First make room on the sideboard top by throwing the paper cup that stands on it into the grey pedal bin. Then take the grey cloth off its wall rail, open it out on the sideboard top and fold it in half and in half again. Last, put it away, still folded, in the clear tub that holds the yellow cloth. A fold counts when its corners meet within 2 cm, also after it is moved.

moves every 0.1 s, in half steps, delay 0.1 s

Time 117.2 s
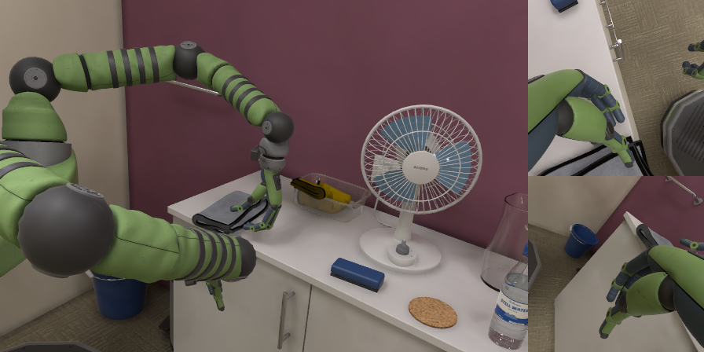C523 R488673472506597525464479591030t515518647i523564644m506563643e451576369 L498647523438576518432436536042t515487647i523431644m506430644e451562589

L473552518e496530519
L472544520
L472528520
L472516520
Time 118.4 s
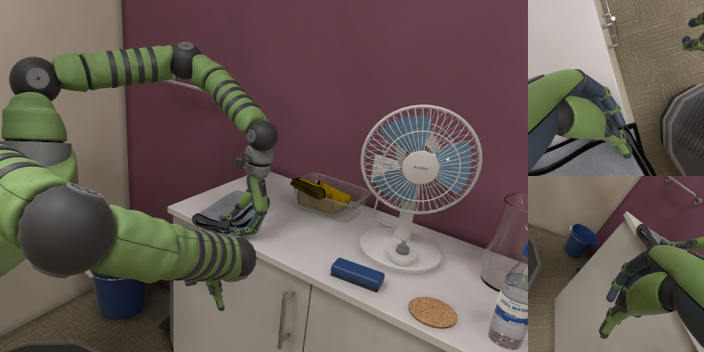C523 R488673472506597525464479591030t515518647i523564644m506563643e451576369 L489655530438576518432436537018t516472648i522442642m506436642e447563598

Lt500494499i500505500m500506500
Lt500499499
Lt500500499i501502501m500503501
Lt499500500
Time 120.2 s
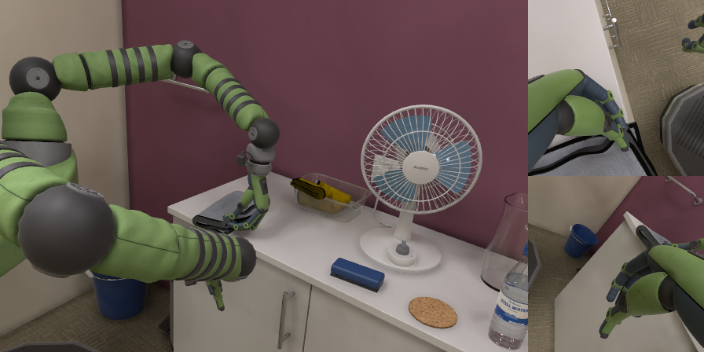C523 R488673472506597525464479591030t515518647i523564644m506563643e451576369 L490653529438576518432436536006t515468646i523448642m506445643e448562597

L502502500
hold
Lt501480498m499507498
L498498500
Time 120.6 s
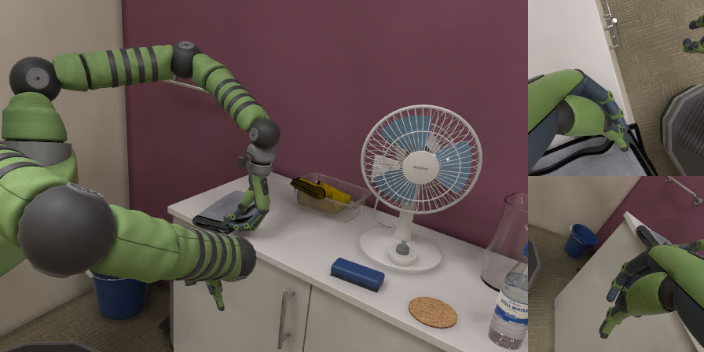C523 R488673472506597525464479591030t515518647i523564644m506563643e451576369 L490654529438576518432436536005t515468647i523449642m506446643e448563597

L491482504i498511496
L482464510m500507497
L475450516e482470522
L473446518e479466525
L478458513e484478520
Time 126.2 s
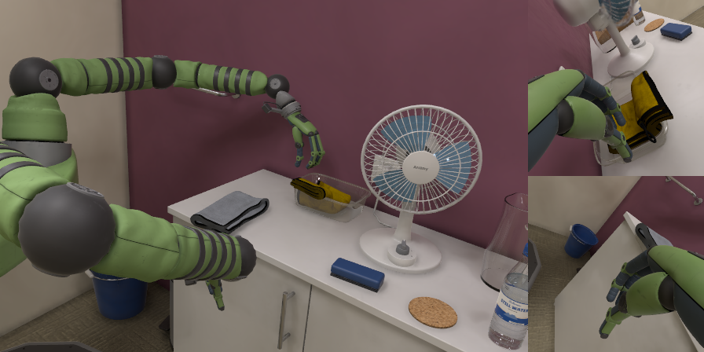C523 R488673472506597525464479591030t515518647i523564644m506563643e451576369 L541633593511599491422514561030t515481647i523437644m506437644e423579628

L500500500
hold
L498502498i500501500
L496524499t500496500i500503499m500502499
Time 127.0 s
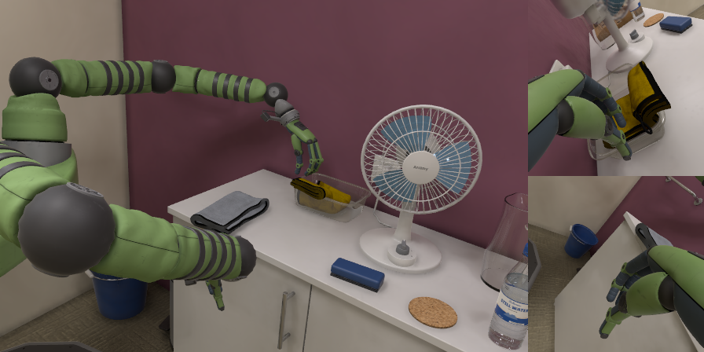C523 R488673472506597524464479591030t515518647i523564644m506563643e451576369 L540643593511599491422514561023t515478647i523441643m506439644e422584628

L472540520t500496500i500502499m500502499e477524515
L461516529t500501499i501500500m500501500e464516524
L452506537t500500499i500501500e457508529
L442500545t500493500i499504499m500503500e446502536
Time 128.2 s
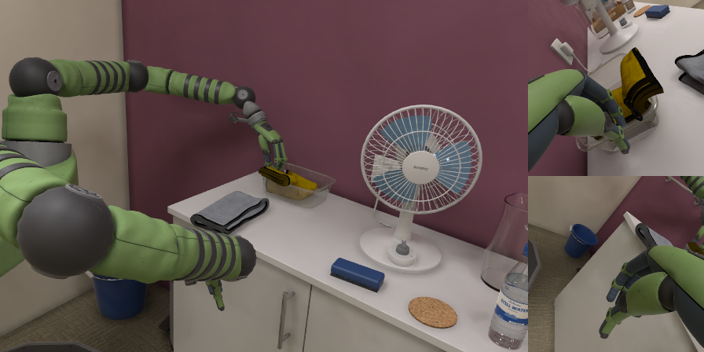C523 R488673472506597525464479591030t515518647i523564644m506563643e451576369 L513648615512599491422515561012t515471647i523445643m507445644e394586644

L421498560t500499500i500501500e425506522
L433498551t500499500i500501500m500501500e440504517
L449500537t500499500i501500500m500499500
L470500521t500501500i500499499
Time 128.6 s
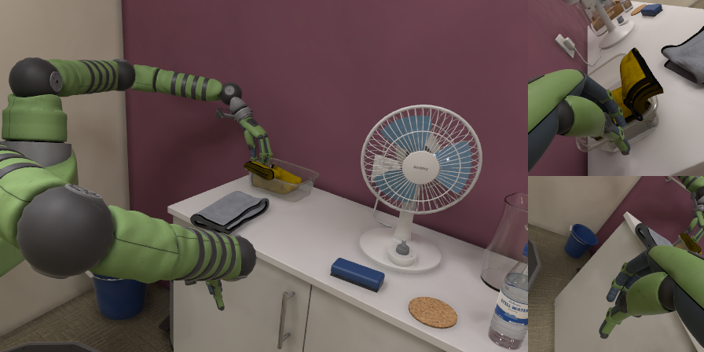C523 R488673472506597524464479591030t515518647i523564644m506563643e451576369 L502648624512599491422515561013t515472647i523444644m507444644e383587647

L486496509t500499500i500500499
L494476501t500501500i500499499
L500450498t500503500i500498500m500497499
L500412498t500510500i500491500m500492499
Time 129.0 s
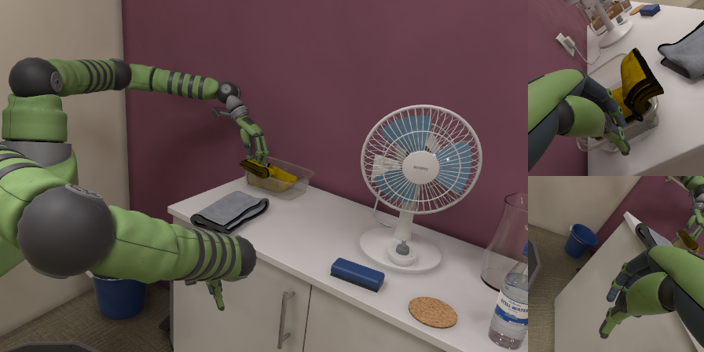C523 R488673472506597524464479591030t515518647i523564644m506563643e451576369 L500646625511599491422514561016t515474647i523442643m507443644e382585647

L498388498t500510500i500492501m500492500e501440504
L498404498e498454502
hold
L498474498
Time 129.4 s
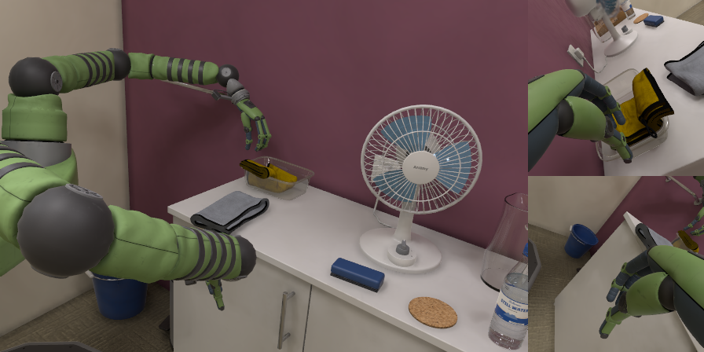C523 R488673472506597524464479591030t515518647i523564644m506563643e451576369 L500632625511599491422514561033t514483647i523435644m507435644e381578648

hold
hold
hold
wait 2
L513496475473482508500t500502500i500498500m500498500
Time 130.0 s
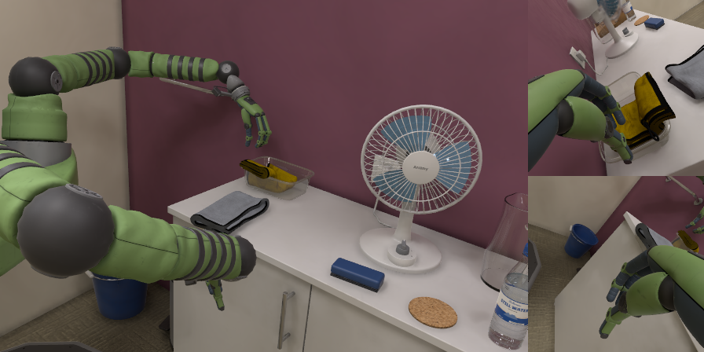C523 R488673472506597524464479591030t515518647i523564644m506563643e451576369 L500631625511599491422514561034t514483647i523435644m507435644e381577648

L528494449446462513500t500503500i500497500m500497500
L540494428423448520500t500503500
L543496422413440522500t501503500i500498500m499498500
L542498418409438523500t501503500i500498500m499497500e505564493
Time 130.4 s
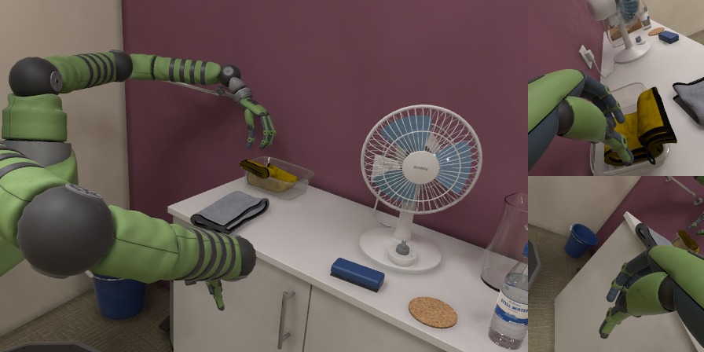C523 R488673472506597524464479591030t515518647i523564644m506563643e451576369 L504630616508594467411522541039t514486647i523432644m507432644e384582647

L542498416408438521500t500503500i500497500m500497500
L537498415409440523500i500497500m500497500
L534496417409442525500t500503499i500497500m500497500
L527490417409444531500
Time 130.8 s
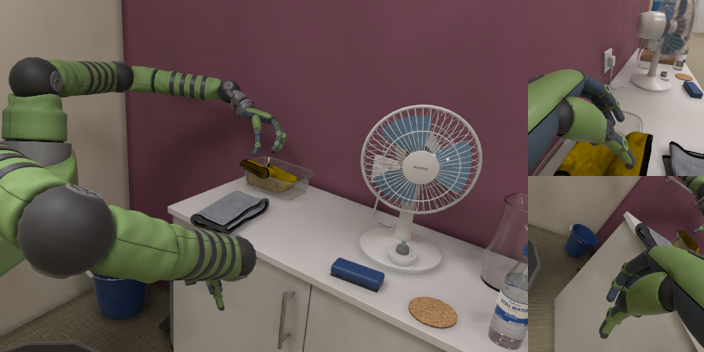C523 R488673472506597524464479591030t515518647i523564644m506563643e451576369 L511629601515569430402520499046t515490647i523428644m506428644e383591646

L522486420407448536500t500503499i500497500m500497500
L516480421406452538500t500503500
L510476420404454541500
L507474419405456542500t500503500i500498500m500498500
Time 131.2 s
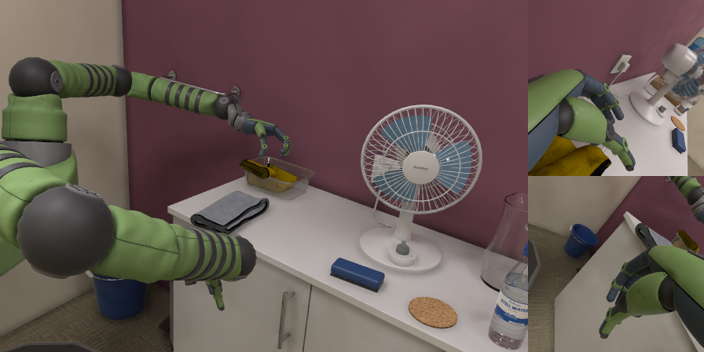C523 R488673472506597524464479591030t515518647i523564644m506563643e451576369 L516625588528532410406492468053t515493646i524425644m506425644e383592646

L505474417405458544500t500503500i500497500m500498500
L501480418406458546500t500503499m500497500
L497488417408458548500t500503499i500497500m500497500
L489502417411458553500t500503499i500497500m500497500
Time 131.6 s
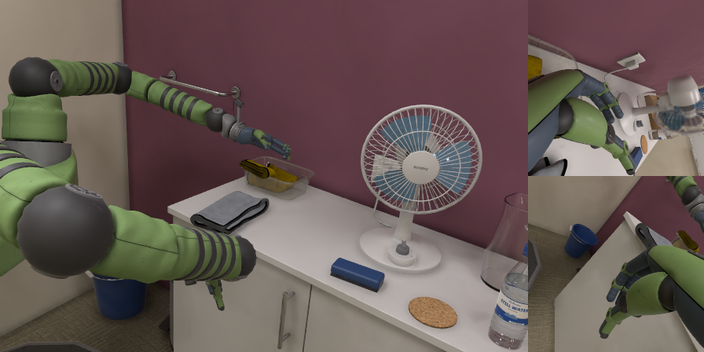C523 R488673472506597524464479591030t515518647i523564644m506563643e451576369 L518619575546494411421452462059t515496645i524422644m506422644e385589646

L482514416414458559500
L476526417419458564500t500503500i500497500m500497500
L473532418420460568500m500498500e552468487
L469536419423460569500t500504499i500497500m500497500
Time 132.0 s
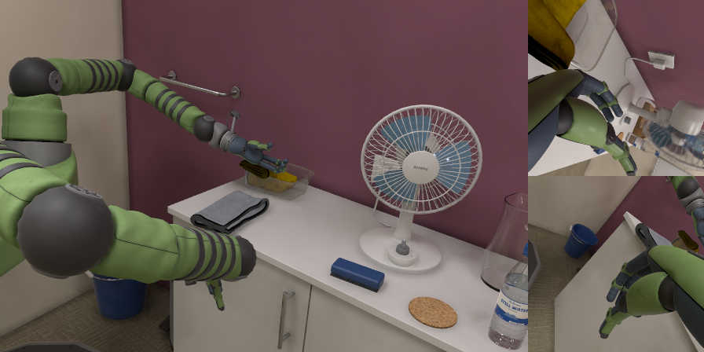C523 R488673472506597524464479591030t515518647i523564644m506563643e451576369 L517620563569475432449417478065t515499645i524419644m506419644e391585645

L467538419425458569500
L460534418429454572500t500503499i499497500m500497500
L454530416436450573500
L443526414442446575500
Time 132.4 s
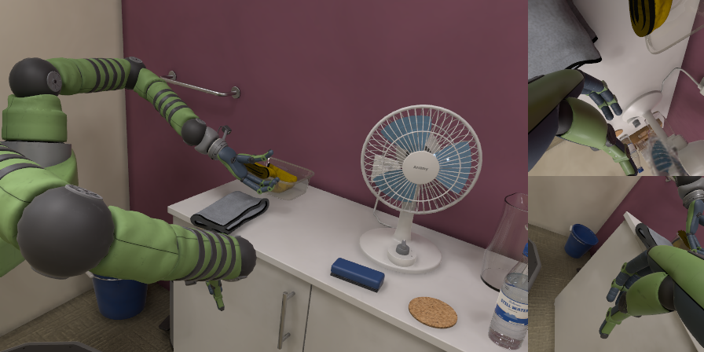C523 R488673472506597524464479591030t515518647i523564644m506563643e451576369 L514626553590483460485401509071t515502645i523416644m506416644e400584642

L433524414451442580500t500502500i500499500m500499500
L425522418460438580500
L420520419468434582500
L415522424478428580500
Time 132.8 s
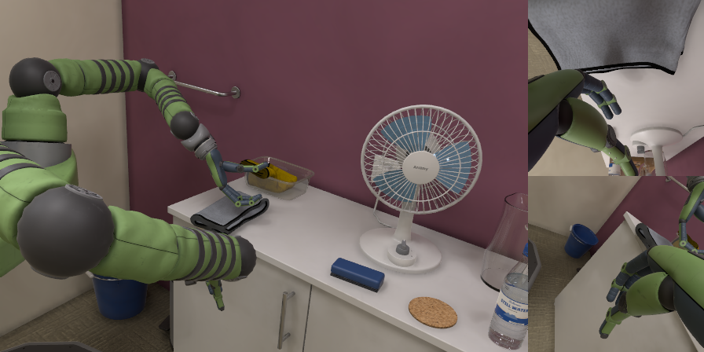C523 R488673472506597524464479591030t515518647i523564644m506563643e451576369 L504632541598517491519409536074t515504644i523415644m506415644e415583634

L410524429488424578500e629500395
L404526434500420576500e630506379
L401528439509416574500
L402530441515416572500
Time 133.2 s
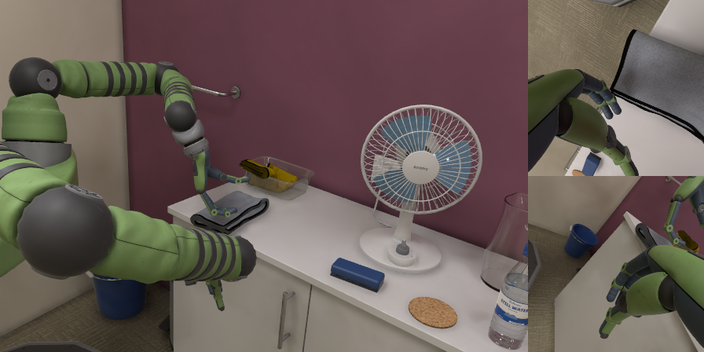C523 R488673472506597524464479591030t515518647i523564644m506563643e451576369 L490638533579556525536424554074t515504644i523415644m506415644e434583617

L407530446517420570500
L431522461513440552500
hold
hold
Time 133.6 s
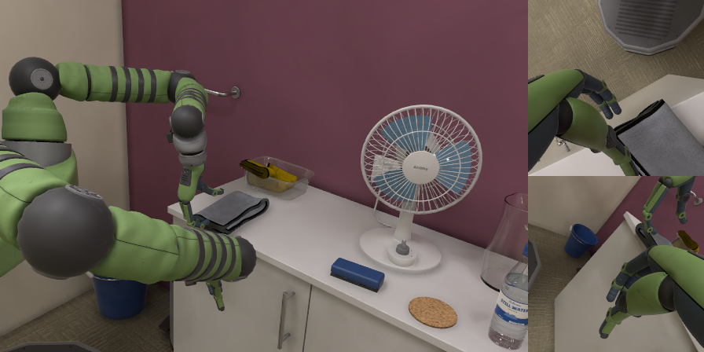C523 R488673472506597525464479591030t515518647i523564644m506563643e451576369 L474644526540573555538432563074t515504644i523415644m506415644e446585601

hold
hold
hold
hold
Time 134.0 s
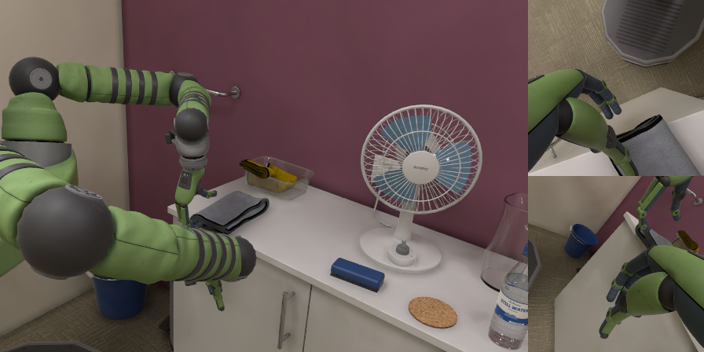C523 R488673472506597525464479591030t515518647i523564644m506563643e451576369 L473644526536574557538433564074t515504644i523415644m506415644e446586601

hold
L500500500
Le500512498
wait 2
L498500502
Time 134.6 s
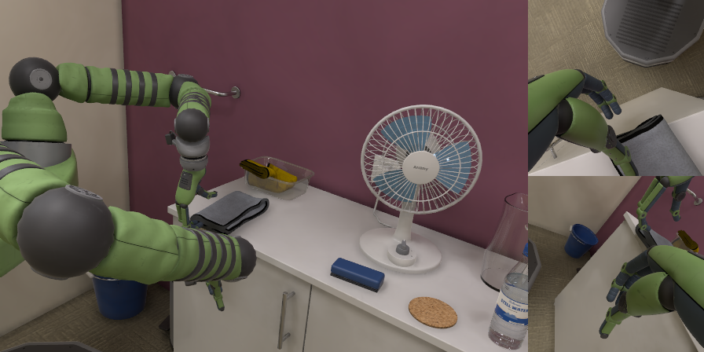C523 R488673472506597525464479591030t515518647i523564644m506563643e451576369 L473644526536574557538433564074t515504644i523415644m506415644e446587600

hold
hold
L504522511
L510546520
L516566527
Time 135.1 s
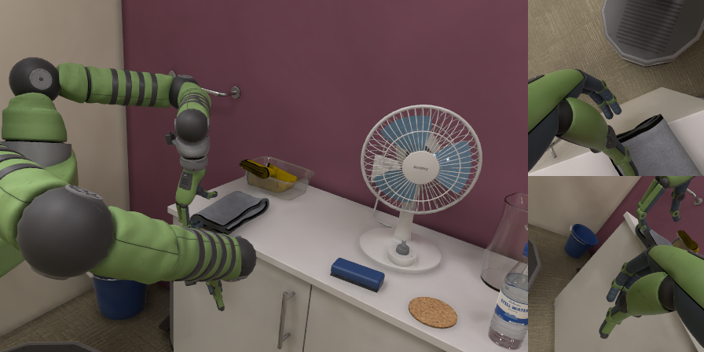C523 R488673472506597525464479591030t515518647i523564644m506563643e451576369 L474646527536574557538433564074t515504644i523415644m506415644e445588601

L519572531
L522560534e480530523
L523544540e479524525
L523524542
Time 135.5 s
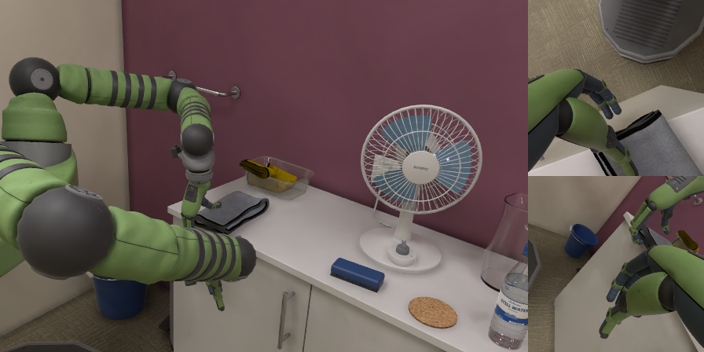C523 R488673472506597525464479591030t515518647i523564644m506563643e451576369 L477656531536574557538433564074t515504644i523415644m506415644e442592605

L523512542t500498500i500503500m500503500
L516506529i500502500m500501500
L507504515t501491502i500506499m500503499
L500504502t500497501i500504500m500504500
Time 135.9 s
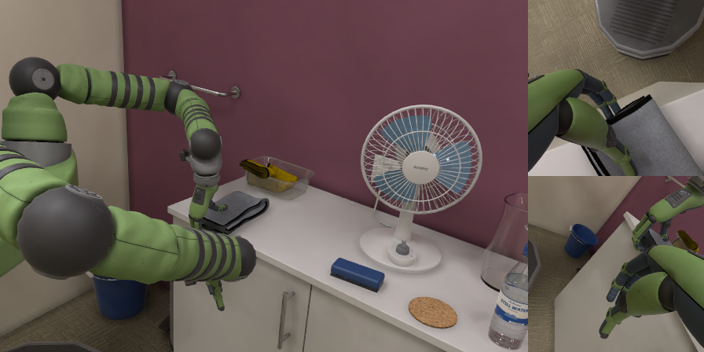C523 R488673472506597525464479591030t515518647i523564644m506563643e451576369 L480659537536574557538433564071t515502645i523417644m506416644e440593608

L495504497t500497501i500502500m500502500
L495504495t500496501i500503500m500503500
hold
L495500495t500495501i500504500m500503500
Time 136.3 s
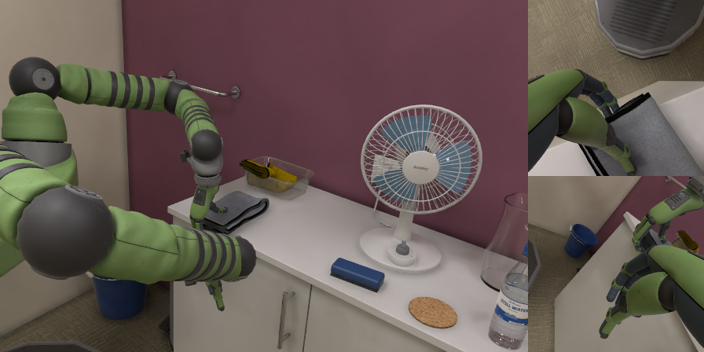C523 R488673472506597525464479591030t515518647i523564644m506563643e451576369 L480660537536574557538433564060t515496646i523421644m506420643e440593607

L495496495t500502499i500502500
L495494495t500499499i500504500m500505500
L495492495t500496499i500505500m500507500
L495490495t500495500m500505500
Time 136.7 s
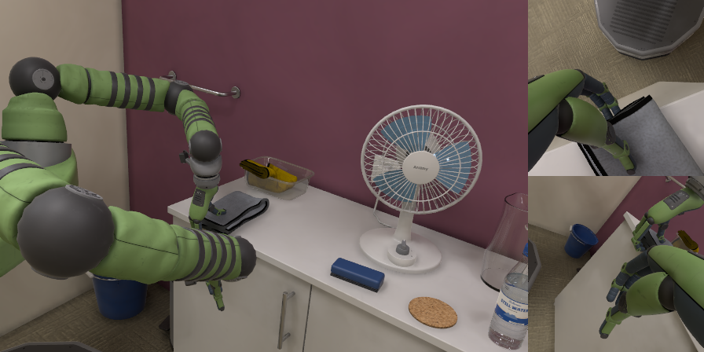C523 R488673472506597525464479591030t515518647i523564644m506563643e451576369 L480659536536574557538433564055t515495646i523426644m506424643e441593607

L495486495t500495500i500504500m500505500
L495482497t499495500i500504500m500498500
L495478497t499495500i500504500
L495478497t500495500i500504500m500497500
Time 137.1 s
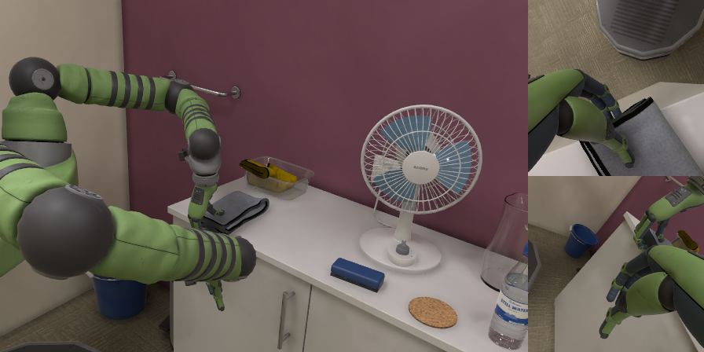C523 R488673472506597525464479591030t515518647i523564644m506563643e451576369 L479658535536574557538433564042t515486646i523431644m506428643e441592607

L497478496t500495500i500504500
L497482496t500495500i500504500
L497488496t500495500i500506500
L495492497t500495500
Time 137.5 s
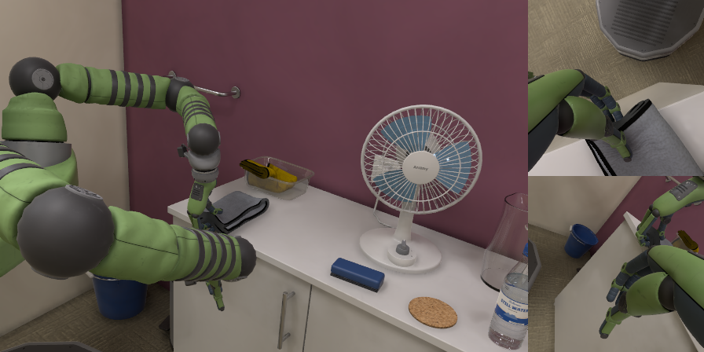C523 R488673472506597525464479591030t515518647i523564644m506563643e451576369 L479655535536574557538433564033t515479647i523436644m506426643e442590606

L495496497t500495500i500506500
L495496497t500495500i500505500e501508496
Lt500495500i500505500
L497496496t500495500i500506500
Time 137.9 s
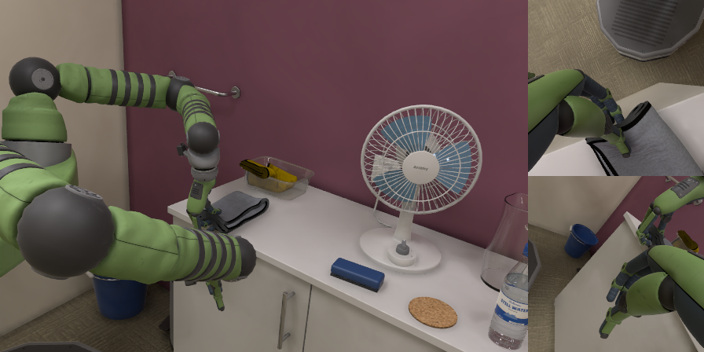C523 R488673472506597525464479591030t515518647i523564644m506563643e451576369 L479654534536574557538433564026t515475647i523442644m506426643e442590606

Li500506499
Lt500496500i500507499
L498496500i499505498m500501500
L499480504t501485500i498511496m500505499
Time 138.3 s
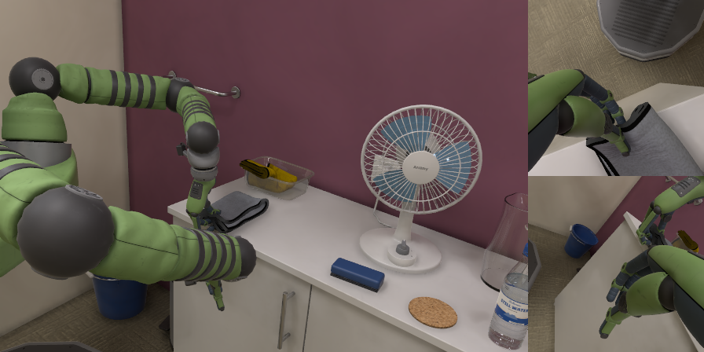C523 R488673472506597525464479591030t515518647i523564644m506563643e451576369 L478654534536574557538433564024t515474647i524445645m506426643e442591606

L502462510t502474498i497516492m500508498
L505448513t502471497i497518492m500508498
L507444515t502473497i496519492m500506499
L504458511t502473496
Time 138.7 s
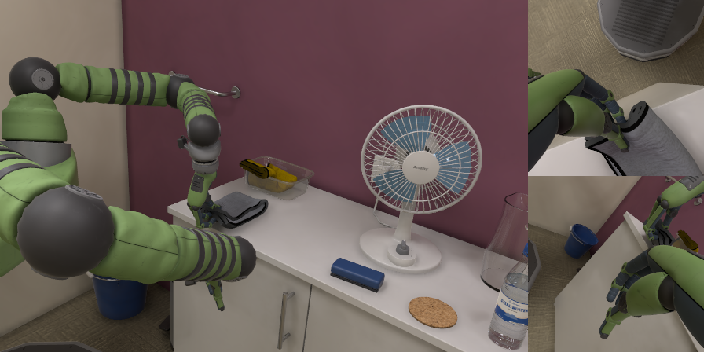C523 R488673472506597525464479591030t515518647i523564644m506563643e451576369 L479647535536574557538433564013t514468647i524445644m506435642e442586607

Li495520492m500503500
Li496521491m500502499
Lt503473496i496522491m500503499
hold
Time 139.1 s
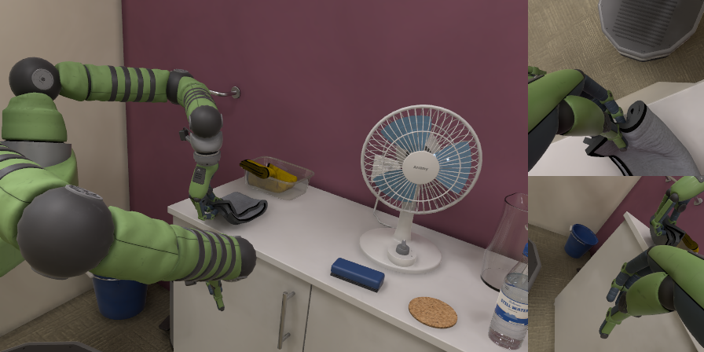C523 R488673472506597525464479591030t515518647i523564644m506563643e451576369 L480645536536574557538433564011t513467647i524445645m506436641e442585608

hold
Li495523491
L498498500
hold
Lt504473496i495523490m500503500
L501490504e498504502
L510462520496500503500m500503499e489494517
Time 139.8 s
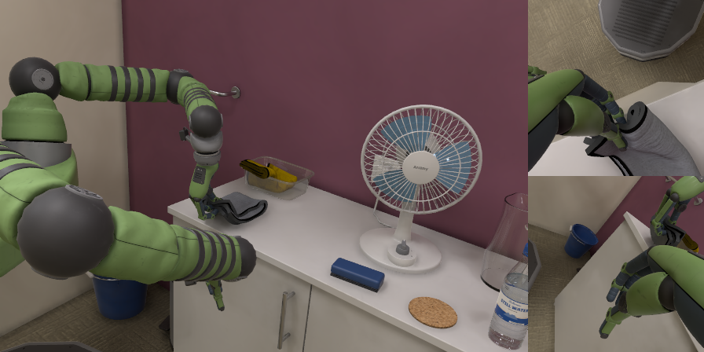C523 R488673472506597525464479591030t515518647i523564644m506563643e451576369 L480644536536574557538433564011t513467647i524445646m506437642e442585608

L520432539493500506500
L528408553489500506500
L531396559489504506500e470454543
L533392560489508508500e473454536
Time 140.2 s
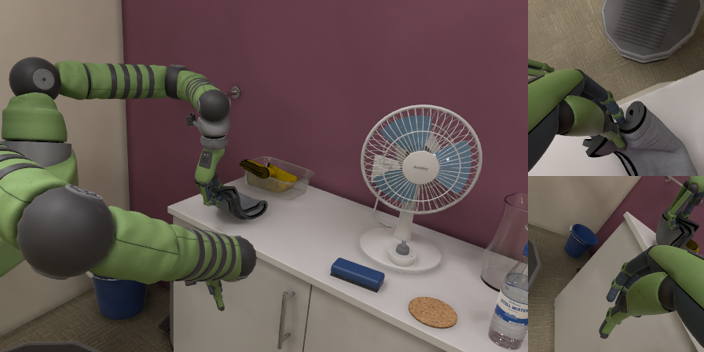C523 R488673472506597525464479591030t515518647i523564644m506563643e451576369 L484633543534578553540438567010t513466647i524445646m506437642e438580613

Re503500504 L533390560489514508500e472432532
L531390561491520508500e471414529
L531392561491528508500e472414524
L529390559494536509500e471404518
